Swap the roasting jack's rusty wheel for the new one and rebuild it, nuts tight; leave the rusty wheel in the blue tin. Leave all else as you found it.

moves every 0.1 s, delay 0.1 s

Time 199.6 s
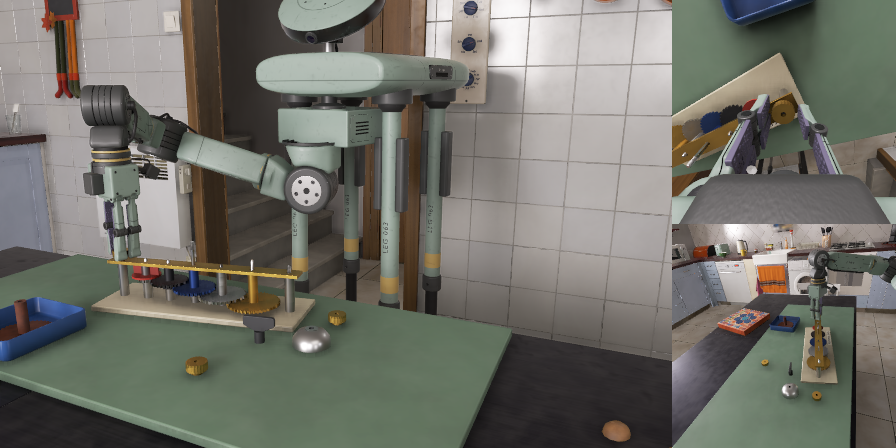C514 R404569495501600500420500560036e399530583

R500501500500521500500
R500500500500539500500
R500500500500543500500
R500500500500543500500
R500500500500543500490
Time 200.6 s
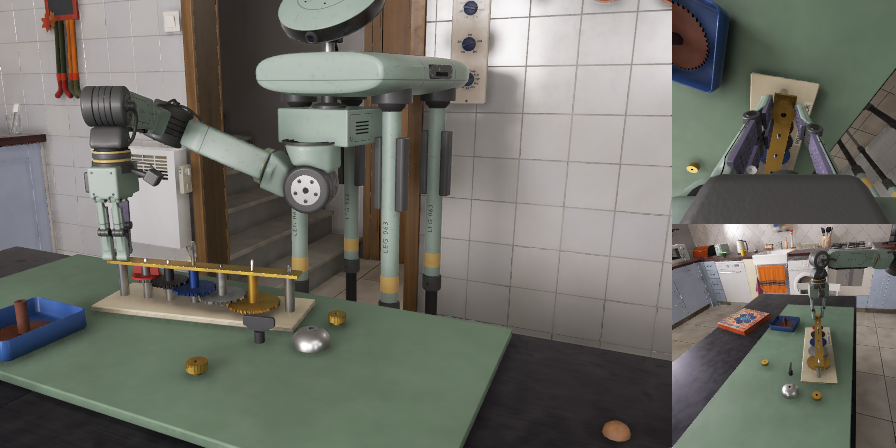C514 R404570495500600500514500599028e402522585

R500500500500529500500
R500500500500530500500
R500500500500530500500e502495500
R500500500501529500500e497506498
R500500500500529500500
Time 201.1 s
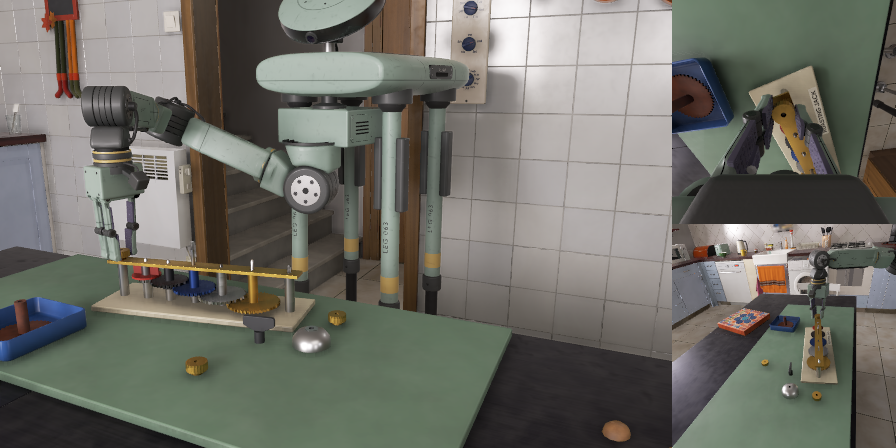C514 R404570495500600499563500578028e403520585

R500500500500530500500
R500500500500530500500e503494500
R500500500500531500500e498505498
R500500500500498500500e500500500
hold
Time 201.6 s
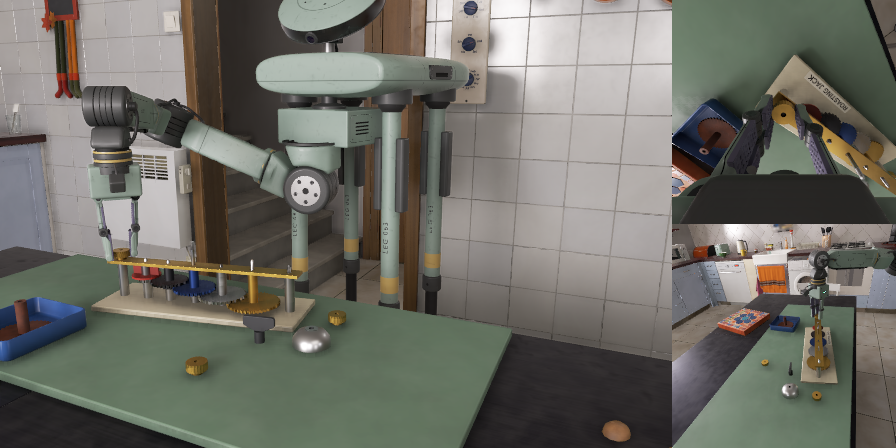C514 R404570495500600500592500540028e402521585

hold
hold
hold
R500500500500498500514
hold
R500500500500498500500
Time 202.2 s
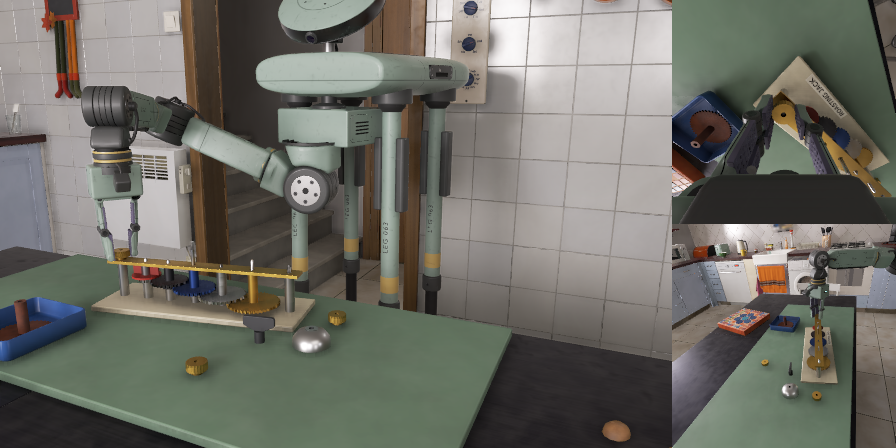C514 R404570495500600500586500551029e403520585

hold
hold
hold
hold
R501489500500494500500
R504477499500486500500
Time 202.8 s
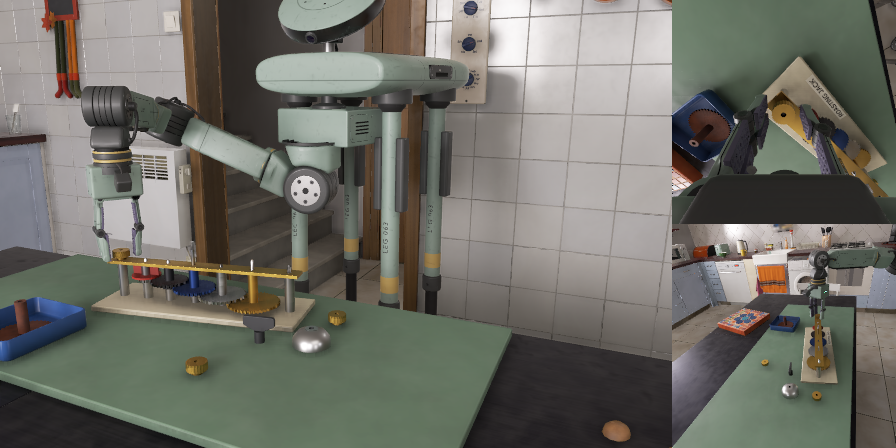C514 R404570495500600500585500552042e403520585

R516467495500480500500
R529467491501476500500
R542475488501474500500
R548486486500473500500
R551497485500474500500
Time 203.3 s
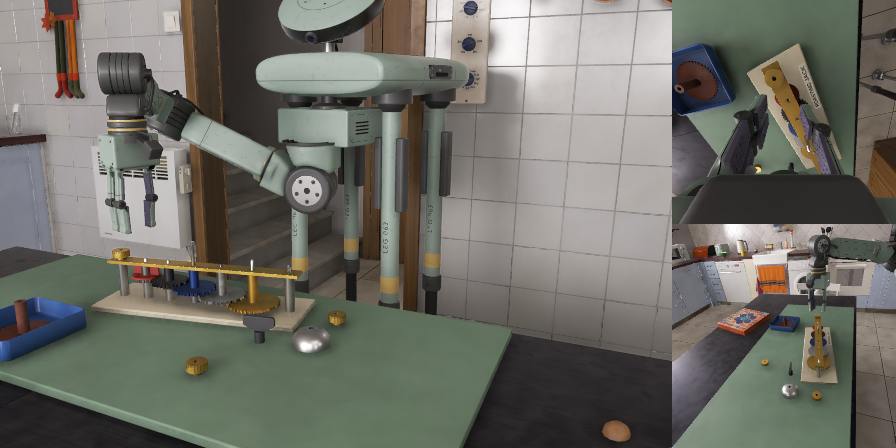C514 R415556492500600500561500579042e404516579

R553502485500474500500
R554505485500473500500
R553505485500473499500
R552505485500474499500
R551504486500475499500
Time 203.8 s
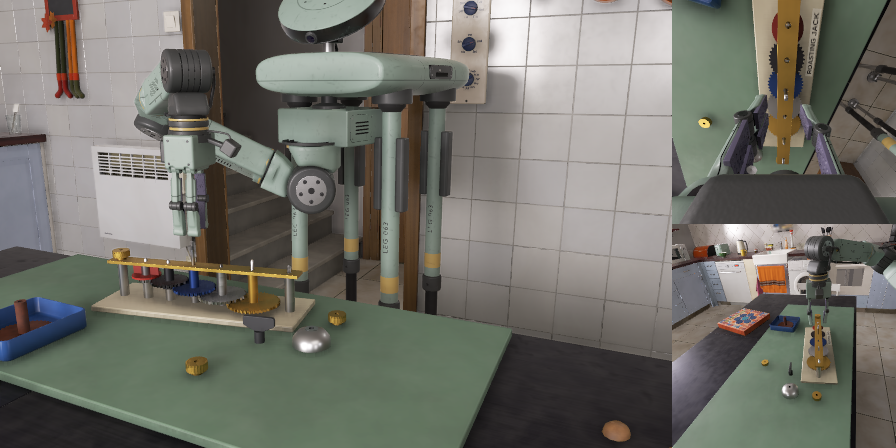C514 R443556485499600500517500599042e405517563

R551504485500474500500e510499463
R552505485500473500500e513499460
R553505485500474499500e516501458
R551506486500475499500
R551509485500474499500
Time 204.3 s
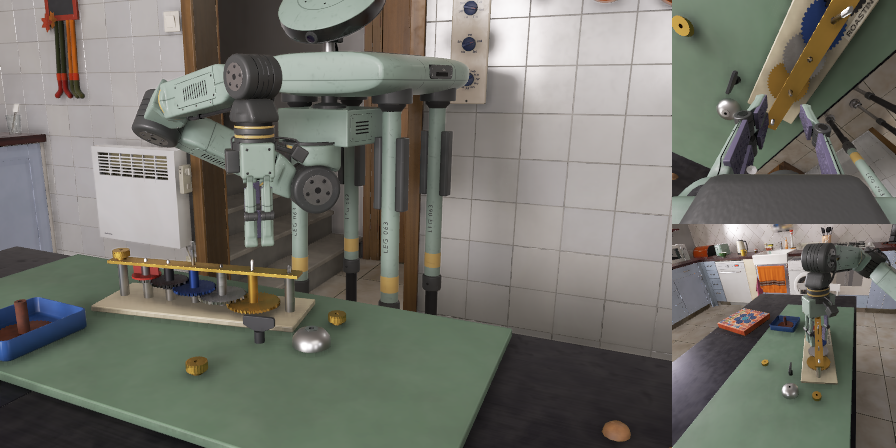C514 R471558477500600500469500595042e412517543

R549514486499474499500
R546523487499474499500
R538531489500475500500
R529540491500478500500
R518543494499483499500
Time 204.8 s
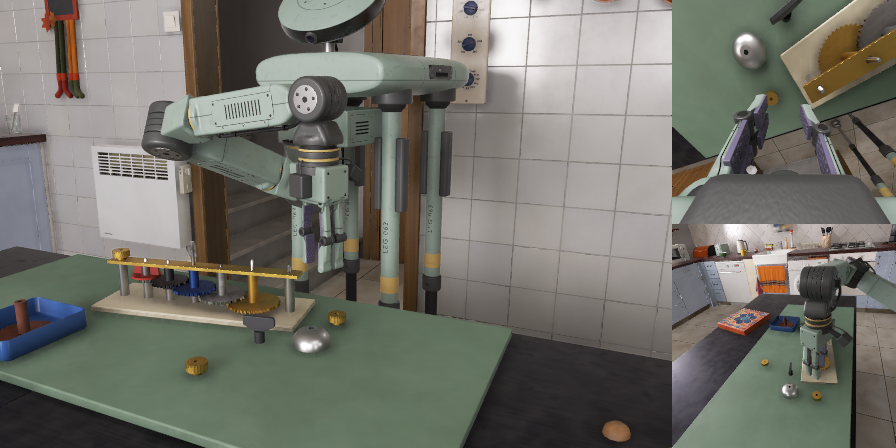C514 R496568471500600501429499570042e423522522

R508534498499491499500
R503523499
R501511500
hold
hold
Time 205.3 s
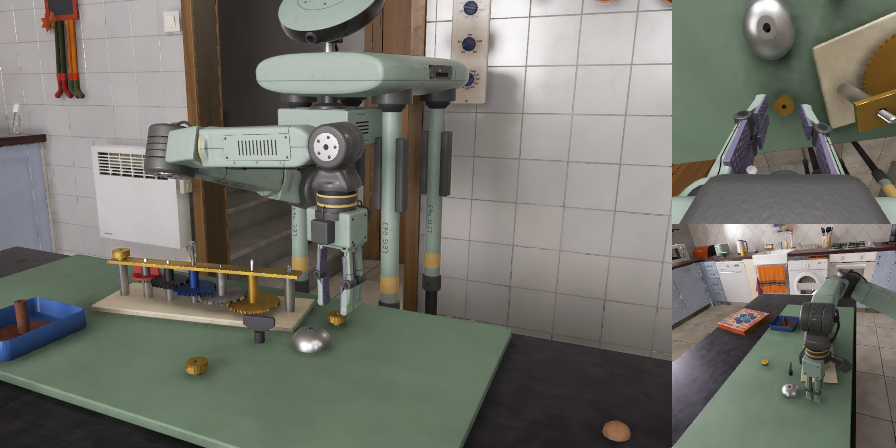C514 R501584469500600500419500558042e424530516

hold
R499506500
R499512500
R499513500
R500509500500500500460
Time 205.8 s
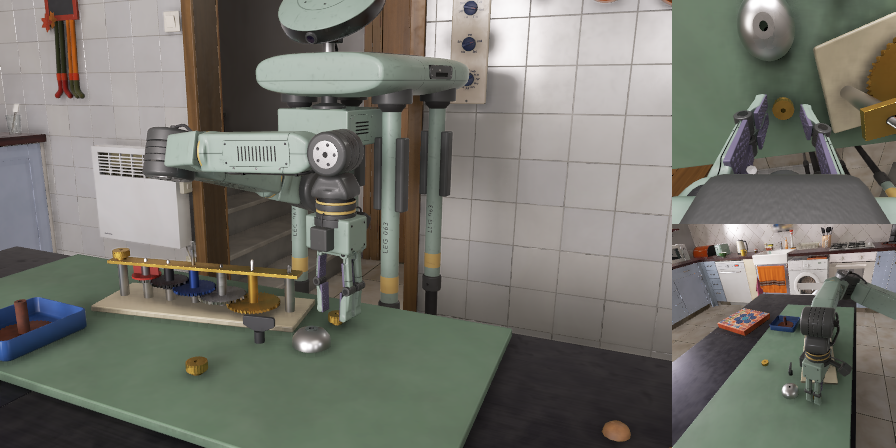C514 R500587469500600500419500558042e423532516

R500505500500500500460
R500502500500500500460
R500501500
hold
hold
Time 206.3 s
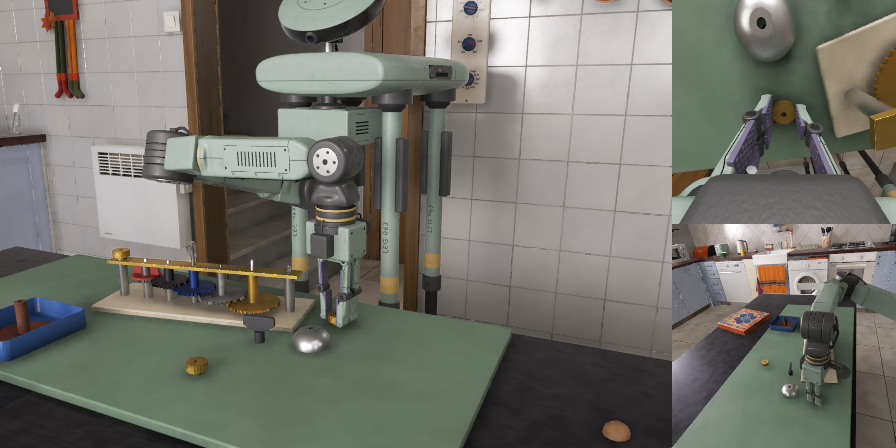C514 R501589469500600500419500558028e423533516

hold
hold
R500487500500489500500
R499473500500477500500
R496457501500466500500
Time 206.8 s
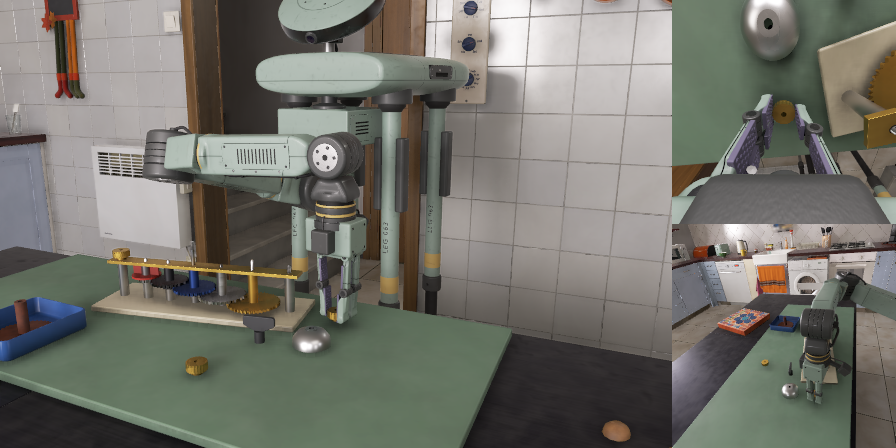C514 R500585469500600500413500550028e423532516

R492448503500459500500
R484447506500456500500
R476451509500456501500e493481518
R467457512500461501500e487481525
R463465514500470501500e484491525
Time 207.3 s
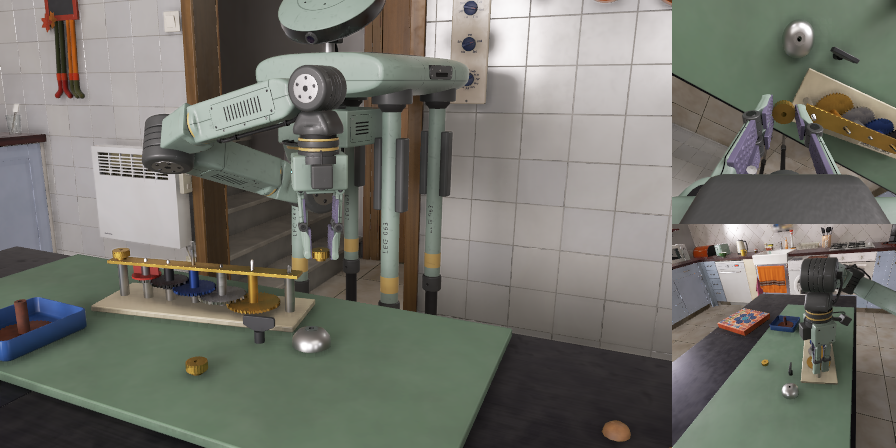C514 R492560472500600500402500478028e422527520

R469483511501483500500
R480497507
R491502503
hold
hold
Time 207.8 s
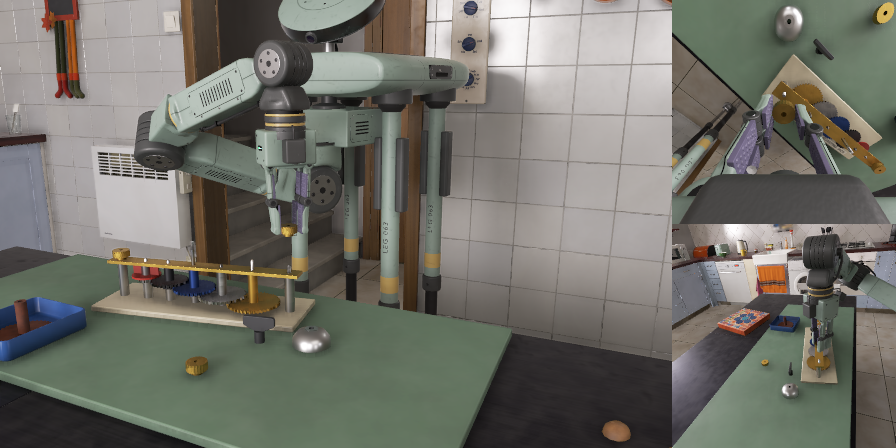C514 R481553476500600500409500458028e415526528

hold
R500510500
R500520500e495502506
R500527500e494497511
R500527500e495500508
R500520500e496506503
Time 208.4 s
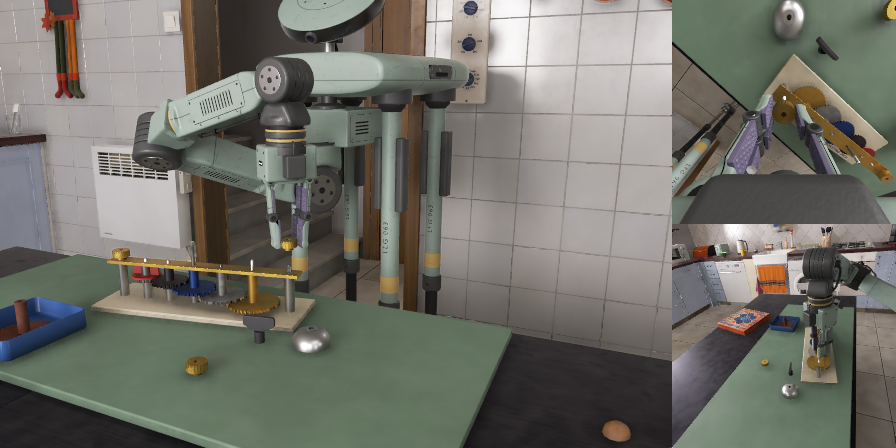C514 R481561476500600501409500458028e414526530

R499513500
R499509500
R500508500
R500505500
R500502500
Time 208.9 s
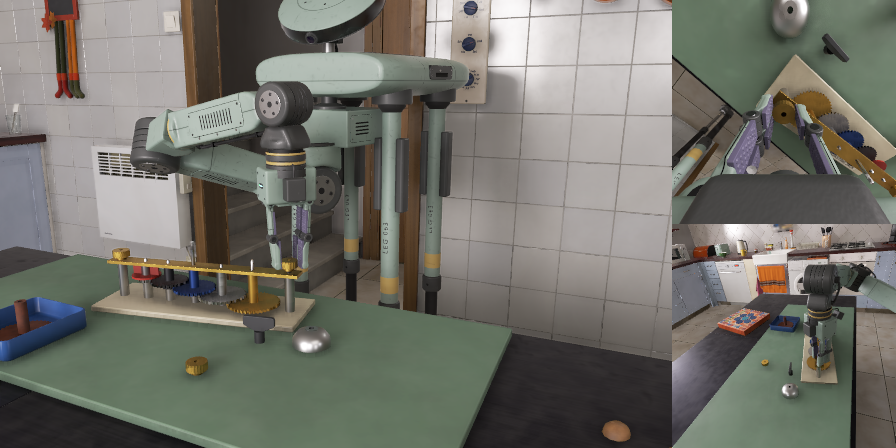C514 R481569476500600500409501458028e412529531

hold
hold
R500501500500522500505
R500501500500544500500
R500501500500553500500
R500501500500554500500
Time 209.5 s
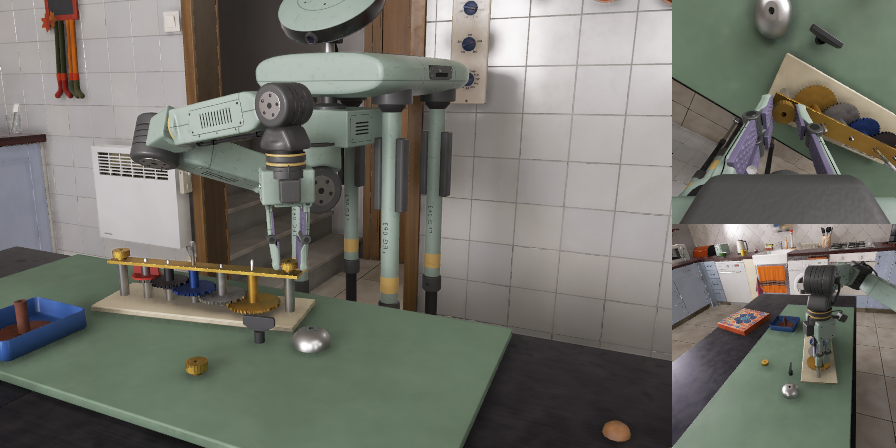C514 R481569476500600500401500488028e413526533

R500501500500554500500e502489505
R500501500500554500500e500500500
R500501500500553500500e500501499
R500501500500553500500e500500500
R500501500500555500500e501497501
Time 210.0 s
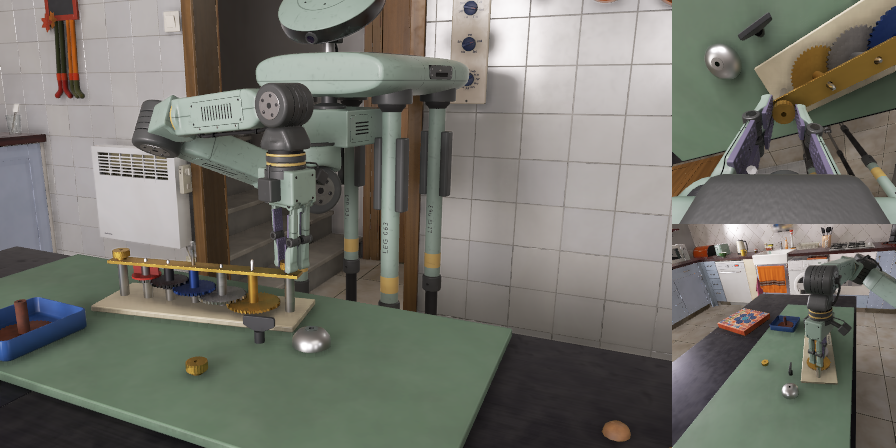C514 R481569476500600500434500575028e413521535

R500501500500553500500e500503498
R500501500500553500500e501499500
R500501500500554500500e500501499
R500501500500554500500e500500499
R500501500501553500500e500502498
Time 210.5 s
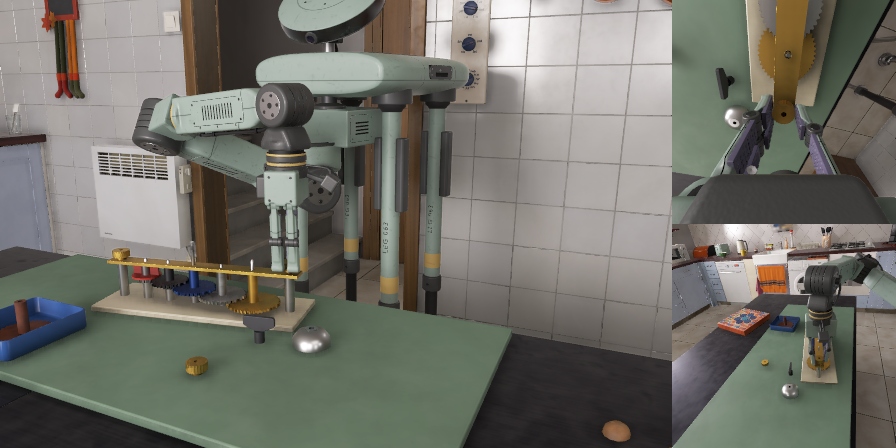C514 R481569476500600499527500596028e414520535

R500501500500555500500e501498501
R500501500500554500500e500500500
R500501500501554500500e499503498
R500501500500555500500e500501499
R500501500500553500500e499504499
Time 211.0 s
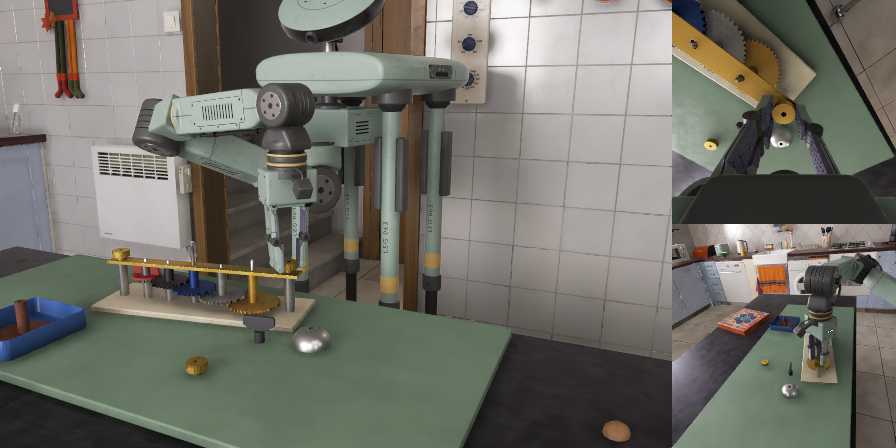C514 R481569476500600500595500531028e414521535

R500501500500554500500e500499501
R500501500500553500500e500500500
R500501500500553500500e500500500
R500501500500554499500e499503499
R500501500500554499500e500499501
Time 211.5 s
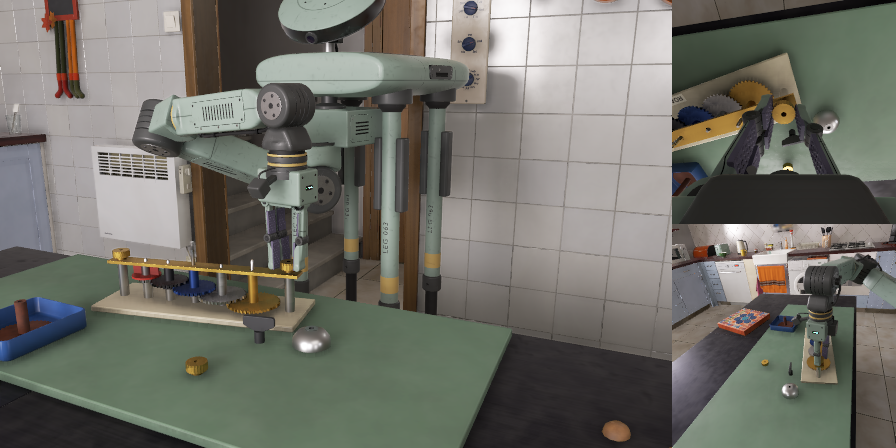C514 R481569476500600500579500439028e414521535

R500501500500554500500e499500501
R500501500500554500500e501494504
R500501500500554500500e500498502
R500501500500551500500e501496502
R500501500500532500500
